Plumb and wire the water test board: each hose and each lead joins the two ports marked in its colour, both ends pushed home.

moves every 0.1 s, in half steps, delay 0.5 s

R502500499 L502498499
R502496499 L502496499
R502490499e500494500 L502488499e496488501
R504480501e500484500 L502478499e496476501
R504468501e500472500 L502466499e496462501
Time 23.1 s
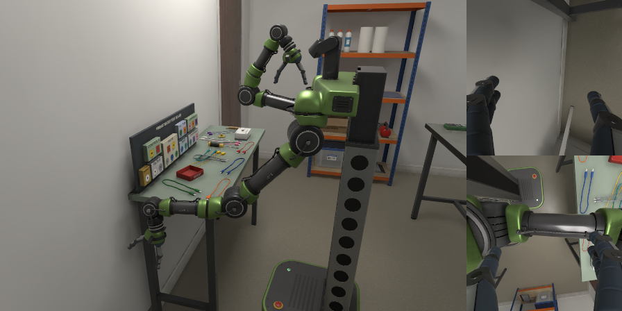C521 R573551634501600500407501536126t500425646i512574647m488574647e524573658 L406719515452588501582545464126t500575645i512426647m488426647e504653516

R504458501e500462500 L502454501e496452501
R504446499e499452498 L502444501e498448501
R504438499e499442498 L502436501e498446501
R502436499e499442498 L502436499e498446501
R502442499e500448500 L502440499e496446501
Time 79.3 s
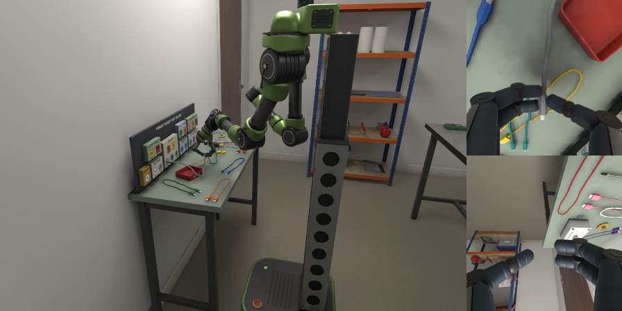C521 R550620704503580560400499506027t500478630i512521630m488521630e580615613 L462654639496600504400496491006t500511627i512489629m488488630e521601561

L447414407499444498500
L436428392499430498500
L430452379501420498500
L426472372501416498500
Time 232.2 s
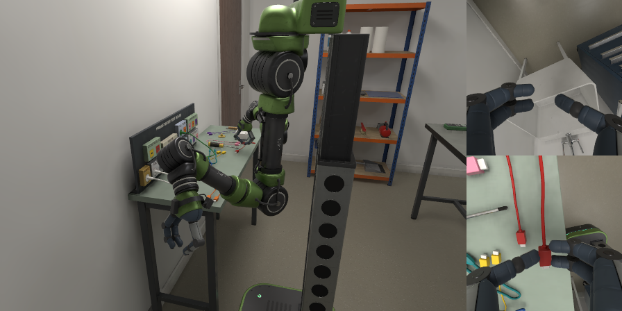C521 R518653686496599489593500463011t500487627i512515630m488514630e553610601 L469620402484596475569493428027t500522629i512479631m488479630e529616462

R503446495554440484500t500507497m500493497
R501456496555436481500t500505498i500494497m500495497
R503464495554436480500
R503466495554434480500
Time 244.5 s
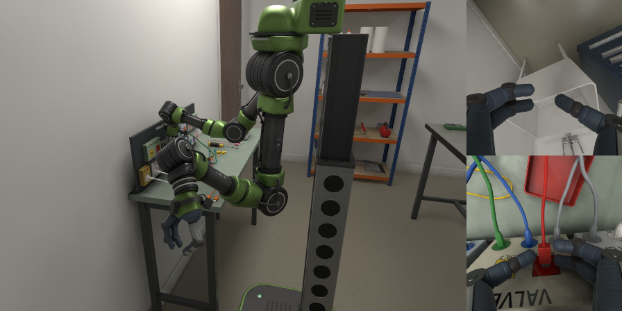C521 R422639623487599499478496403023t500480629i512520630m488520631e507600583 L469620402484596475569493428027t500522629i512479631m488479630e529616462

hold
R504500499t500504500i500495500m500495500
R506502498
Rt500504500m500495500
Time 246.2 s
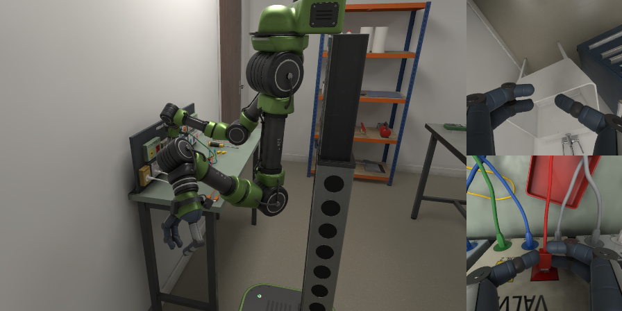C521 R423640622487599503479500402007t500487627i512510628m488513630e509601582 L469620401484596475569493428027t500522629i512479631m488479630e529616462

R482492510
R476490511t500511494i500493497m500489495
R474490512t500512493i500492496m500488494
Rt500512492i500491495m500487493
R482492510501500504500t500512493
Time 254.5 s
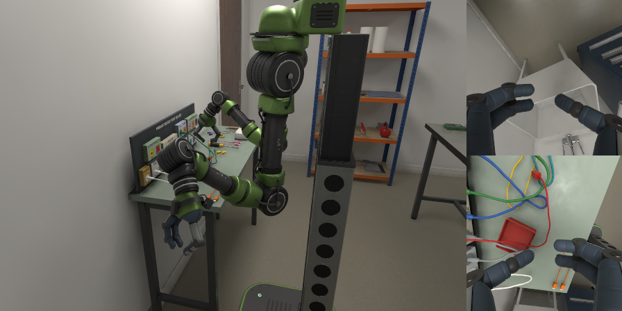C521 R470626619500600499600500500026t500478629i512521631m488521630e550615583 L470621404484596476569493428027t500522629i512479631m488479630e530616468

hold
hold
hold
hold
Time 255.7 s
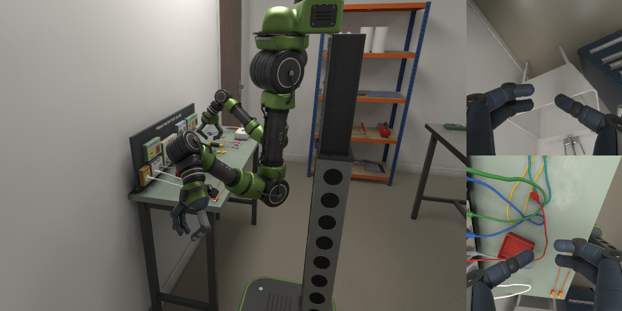C521 R472627629500600498600500500026t500478629i512521631m488521630e551615589 L472620414484596475569493428027t500522629i512479631m488479630e532616474

R506582500
R506580500
R504566501500500500500
R504542501
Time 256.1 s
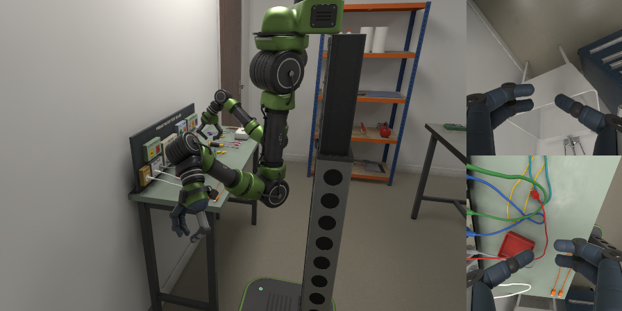C521 R472627629500600499600500500026t500478629i512521631m488521630e551615588 L472620414484596475569493428027t500522629i512479631m488479630e532616474

hold
hold
hold
hold
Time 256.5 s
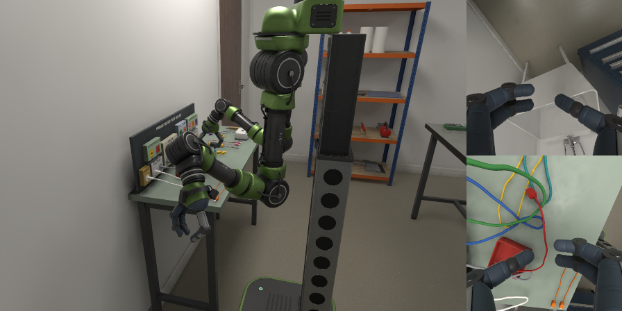C521 R473641629500600498600500500026t500478629i512521631m488521630e557616584 L472620414484596475569493428027t500522629i512479631m488479630e532616474

hold
R501514496t500504500i500496500m500496500
R500532494t500505500i500495500m500495500
R500550492t500502500i500499500m500498500
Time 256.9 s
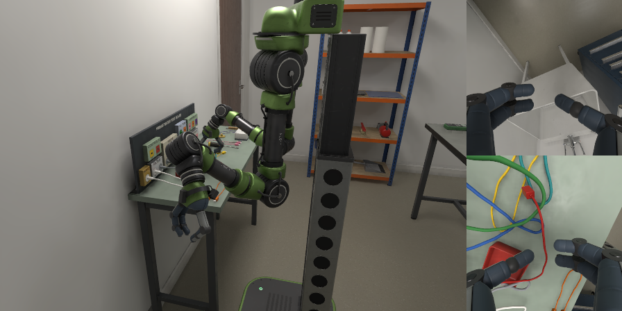C521 R473645629500600498600500500026t500478629i512521631m488521630e558616584 L472620414484596475569493428027t500522629i512479631m488479630e532616474

R499558490t500505497i500496498m500496498
R499558490t500501500i500499500m500498500
R500550492t500504498i500496499m500497499
R500532494t500508497i500494498m500494498
R501516496t500499502i500500501m500500501
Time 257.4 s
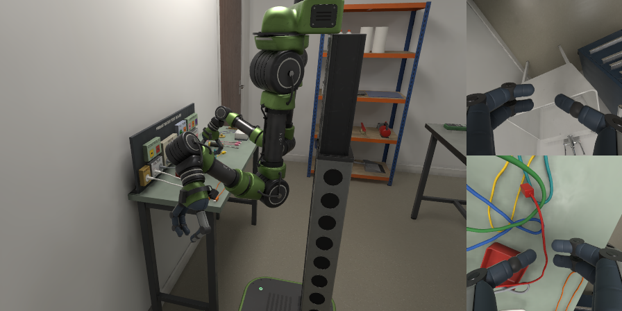C521 R472650628500600498600500500019t500482629i512517631m488518630e559616583 L472620414484596475569493428027t500522629i512479631m488479630e532616474

hold
Rt500495503
hold
Rt500499500i500501500m500501500
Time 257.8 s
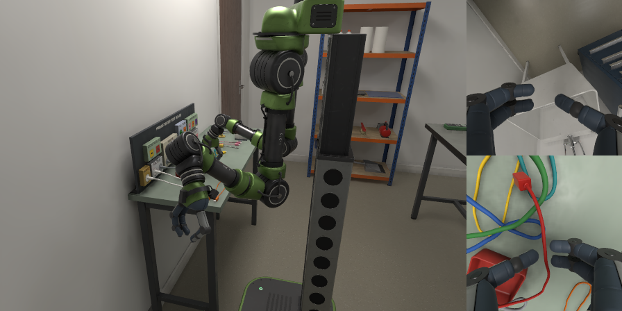C521 R472658627500600498600500500013t500485628i512515630m488515630e561616582 L472620414484596475569493428027t500522629i512479631m488479630e532616474

Rt500505500i500495500m500495500
hold
Rt500505500i500495500m500495500
Rt500505500i500495500m500495500
Rt500505500i500495500m500495500
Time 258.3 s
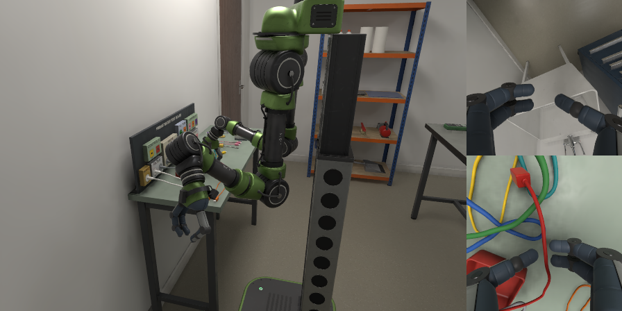C521 R472660627500600498600500500015t500483630i512515631m488515631e562616582 L472620414484596475569493428027t500522629i512479631m488479630e532616474

Rt500505500i500495500m500495500
Rt500502499i500499499m500499499
Rt500504497i500497498m500497498
Rt500506496i500495498m500496498
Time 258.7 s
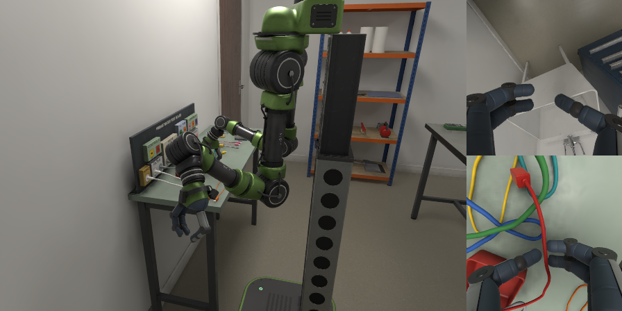C521 R472660627500600498600500500003t500489630i512510631m488510631e562616582 L472620414484596475569493428027t500522629i512479631m488479630e532616474

Rt500506496i500495498m500495498
R503496495500488500500t500503498i500497499m500497499
R502490485500464500500t500500501i500500501m500500501
R501484475500440500500
R501480468500424500500
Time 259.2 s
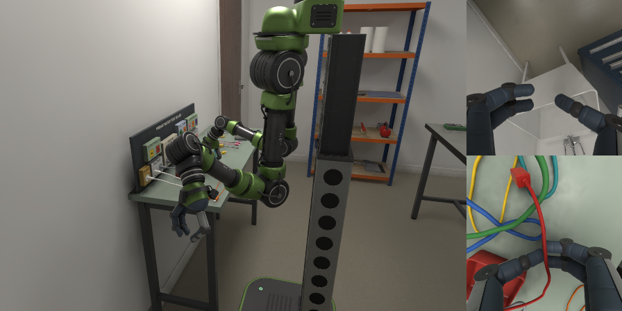C521 R472660627500600498600500500000t500495628i512505630m488505630e562616582 L472620414484596475569493428027t500522629i512479631m488479630e532616474

R502478470500416500500t500502499i500498499m500498499
R502472479500414500500t500505497i500496498m500496498
R500468485498412501500t500506496i500495497m500495497
R500466492498412501500
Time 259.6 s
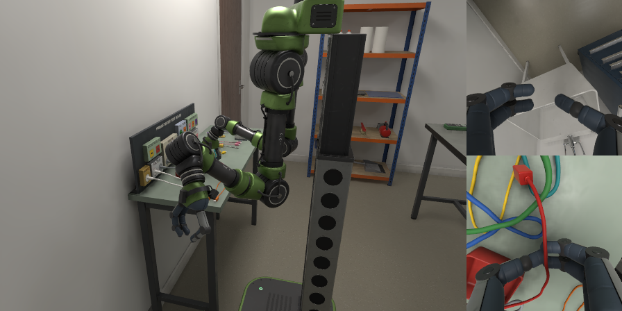C521 R472659625500600498599500512000t500495628i512504630m488504630e561616582 L472620414484596475569493428027t500522629i512479631m488479630e532616474

R501464496502414506500t500505497
R503462497510422518500m500496498
R508462498517428530500
R511462497525436543500
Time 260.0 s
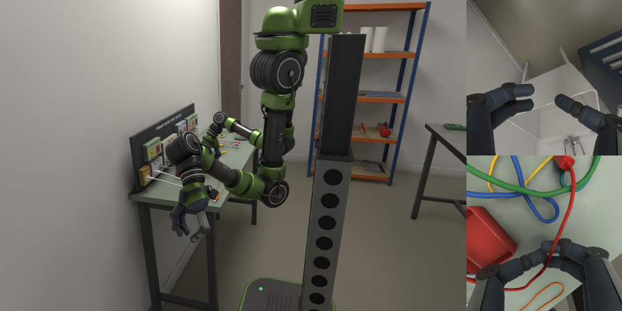C521 R472655621501600499585500552000t500496629i512504630m488504630e558616584 L472620414484596475569493428027t500522629i512479631m488479630e532616474

R511464497533438547500
R513468496541440546500
R514472498548440540500
R516476497552440533500
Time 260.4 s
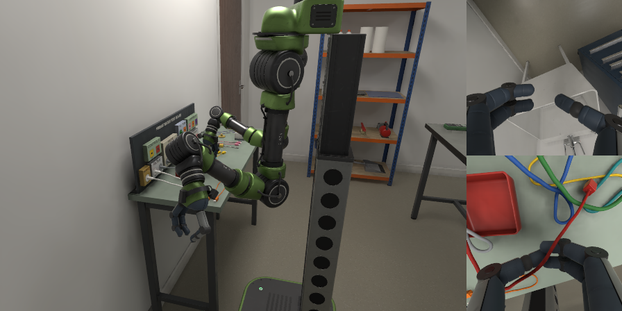C521 R472649620495600502544501590000t500497628i512503630m488503630e553616588 L472620414484596475569493428027t500522629i512479631m488479630e532616474

R518480497556438525500
R520484496559436516500
R520488498561436507500
R520492498560436499500
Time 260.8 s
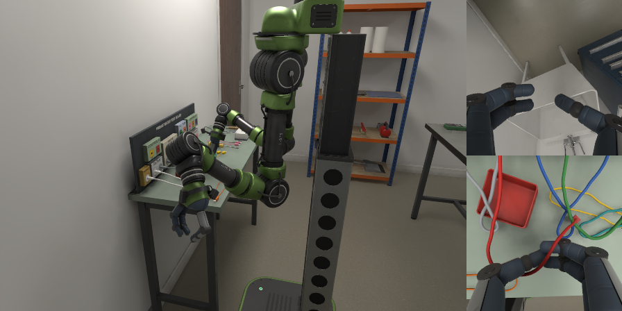C521 R473643620469594512514492599000t500497628i512503630m488503630e559616583 L472620414484596475569493428027t500522629i512479631m488479630e532616474

R518496499560436490500
R518498499558436485500
R515498500548448486500
R510498499529468491500
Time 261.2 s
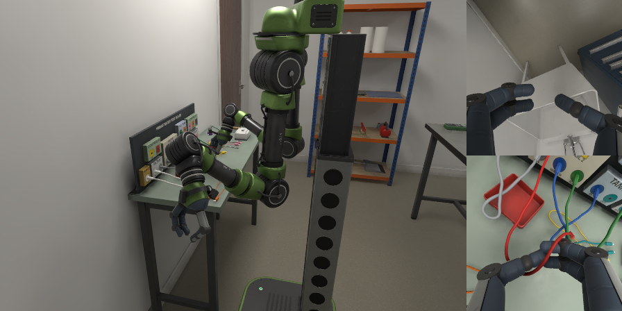C521 R475640620447581525482460590000t500497628i512503630m488503630e569616576 L472620414484596475569493428027t500522629i512479631m488479630e532616474

R506498500513486496500
hold
hold
hold
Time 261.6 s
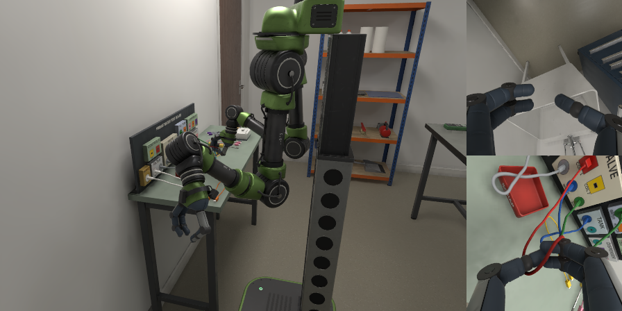C521 R477639620438573530451435558000t500497628i512503630m488503630e575615574 L472620414484596475569493428027t500522629i512479631m488479630e532616474

hold
hold
hold
hold
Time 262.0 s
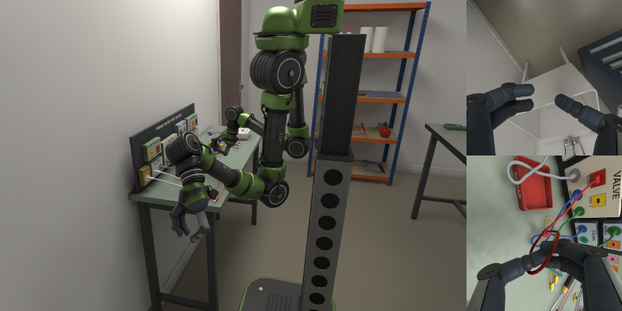C521 R479638620437571531441430541000t500497628i512503630m488503630e577615574 L472620414484596475569493428027t500522629i512479631m488479630e532616474

hold
R506500500519480492500
R510500499537458483500
R515500500548442473500
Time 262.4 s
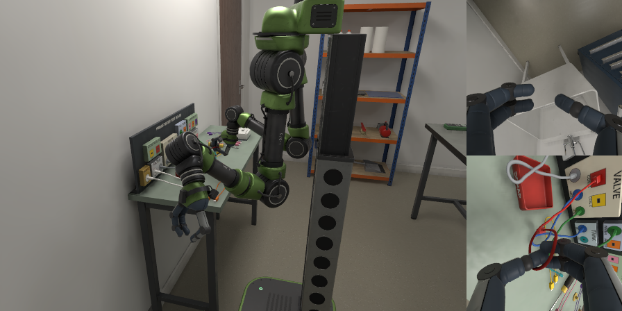C521 R479638620437571531441430541000t500497628i512503630m488503630e577615574 L472620414484596475569493428027t500522629i512479631m488479630e532616474

R515502500548438467500
R515504500547438463500
R515506500546436459500
R515508500541436456500
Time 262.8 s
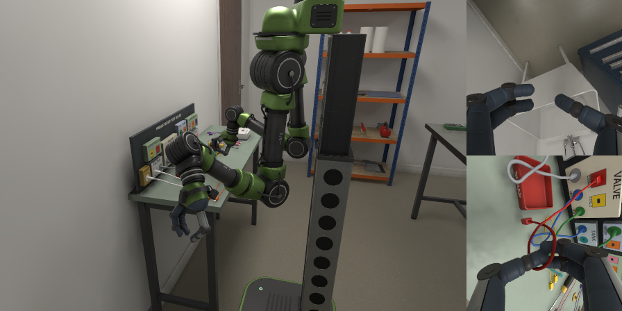C521 R479639620437571531437430534000t500497628i512503630m488503630e577614575 L472620414484596475569493428027t500522629i512479631m488479630e532616474

R513510500536436454500
R511514501529436450500
R509518502523436445500
R505522503514438443500
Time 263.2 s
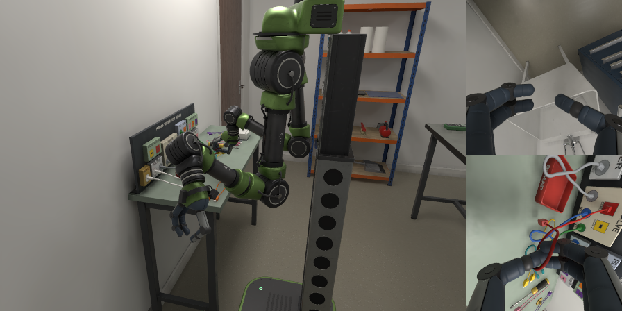C521 R481639620439574529422438494000t500497628i512503630m488503630e578614576 L472620414484596475569493428027t500522629i512479631m488479630e532616474

R503526503506440442500
R501528504495440441500
R501532502489440441500
R501532502486436448500
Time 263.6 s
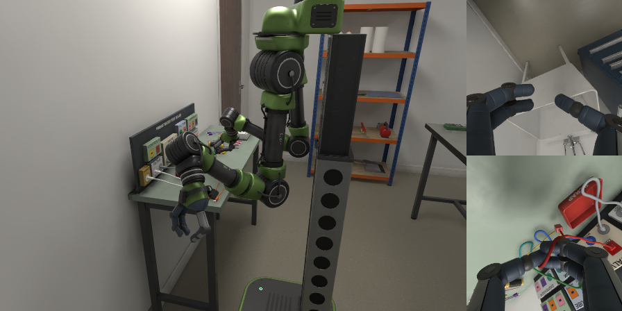C521 R483641620450583525420466451000t500497628i512503630m488503630e577615578 L472620414484596475569493428027t500522629i512479631m488479630e532616474

R501534502487432458500
R501532502492424473500
R502532501496418487500
R504532501499414496500
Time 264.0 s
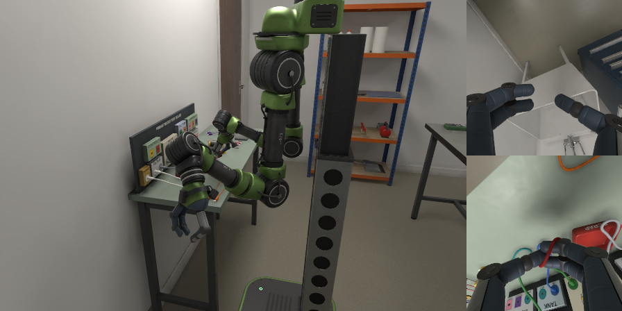C521 R484646620473595515437494422000t500497628i512503630m488503630e568616580 L472620414484596475569493428027t500522629i512479631m488479630e532616474

R504532499500412500500
R502534499501410502500
R502536499501412502500
R502538499501414502500
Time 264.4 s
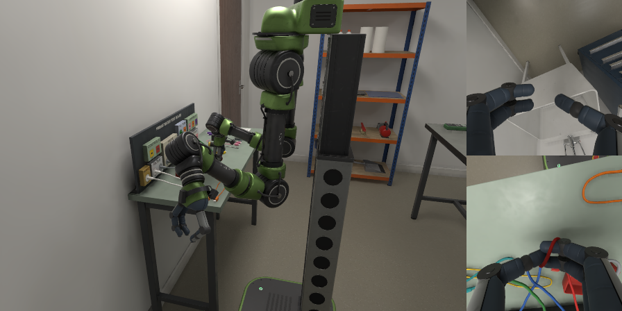C521 R484653620498600501478501402000t500497628i512503630m488503630e563616581 L472620414484596475569493428027t500522629i512479631m488479630e532616474

R502540499501418502500
R502538501499428502500
R502534501499440502500
R502522501501462504500
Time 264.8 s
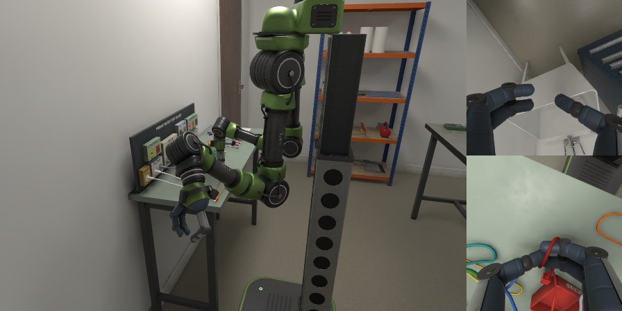C521 R484659620500600499530500405000t500497628i512503630m488503630e572615578 L472620414484596475569493428027t500522629i512479631m488479630e532616474

R502510499501480502500
hold
R502500499
hold
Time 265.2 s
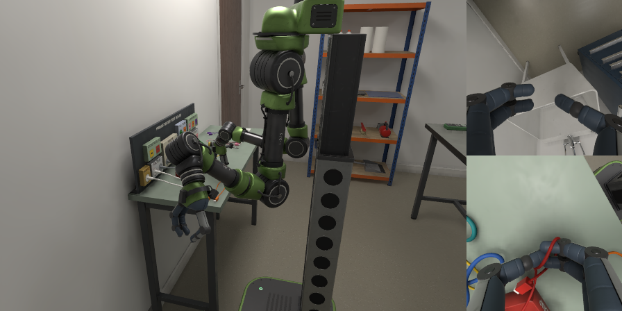C521 R484665620500600499570499429000t500497628i512503630m488503630e576615575 L472620414484596475569493428027t500522629i512479631m488479630e532616474

hold
Rt500502498i500498498m500498498
Rt500492500i500508500m500508500
Rt500481502i500517501m500517501
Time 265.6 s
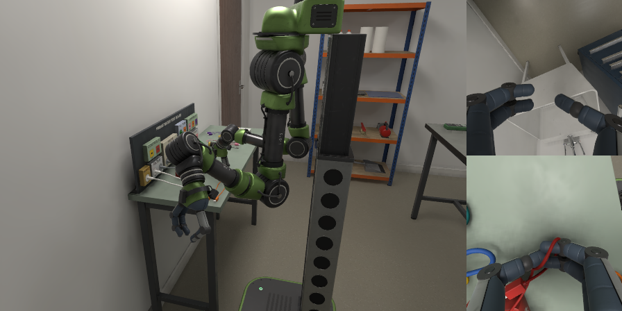C521 R484668620499600499579500438000t500497628i512503630m488503630e577615575 L472620414484596475569493428027t500522629i512479631m488479630e532616474

Rt500481502i500520501m500520501
Rt500482501i500518501m500516501
Rt500491500i500514500m500512500
Rt500497500i500510499
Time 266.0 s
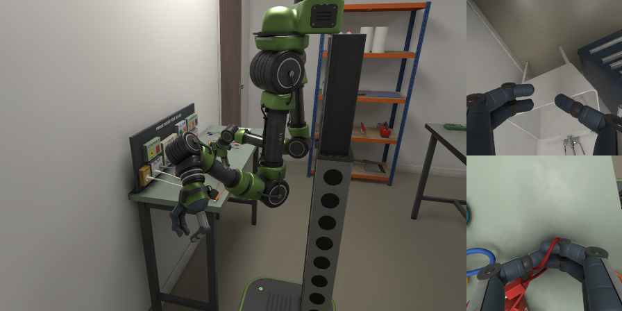C521 R484668620499600499579500438000t500496628i512504630m488504630e577615575 L472620414484596475569493428027t500522629i512479631m488479630e532616474

Rm500504500
Ri500502500
Rm500500501
Ri500499501m500499501
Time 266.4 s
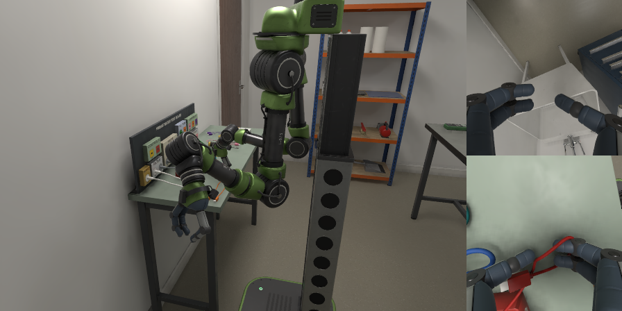C521 R484668620499600499579500438032t500475630i512524631m488523630e577615575 L472620414484596475569493428027t500522629i512479631m488479630e532616474

Ri500498501
Ri500497500m500498500
Ri500497500
R502490501i500497500m500498500
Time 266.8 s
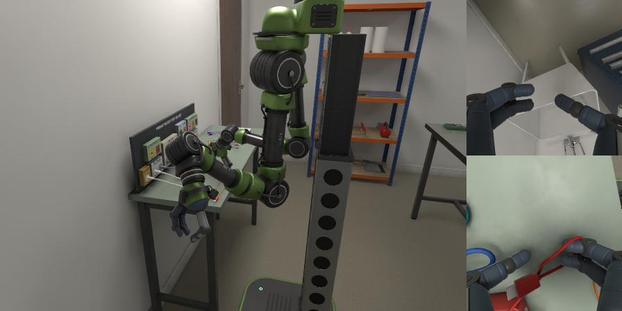C521 R484668620499600499579500438038t500474630i512531630m488528630e577615575 L472620414484596475569493428027t500522629i512479631m488479630e532616474

R502476499i500497500
R502458499
R502442499
R502444499
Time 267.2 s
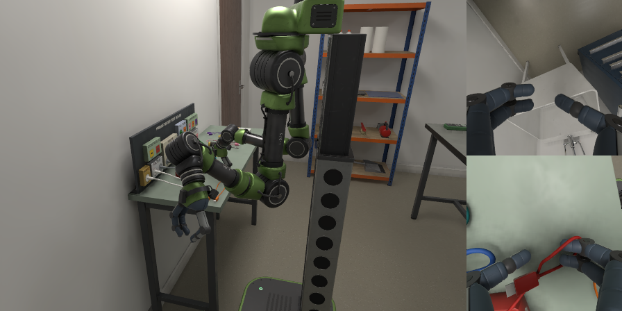C521 R484668620499600499579500438036t500474630i512528631m488526631e577615575 L472620414484596475569493428027t500522629i512479631m488479630e532616474

hold
R502484499
hold
hold
